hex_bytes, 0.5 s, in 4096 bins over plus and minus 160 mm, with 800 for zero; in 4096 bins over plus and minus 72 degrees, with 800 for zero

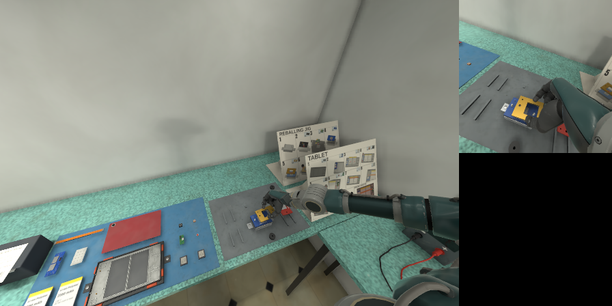R 156 580 372, -37 92 -13, -31 1 95, 22, tips 15 20 124, 16 69 125, 6 45 62, -11 43 56, -22 42 51. Base. Camera 651, 0 60 80, 100 0 0

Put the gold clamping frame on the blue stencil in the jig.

8AF7F688F7EA88B81AEE3800800800800800800800800800800800800800800800800800800
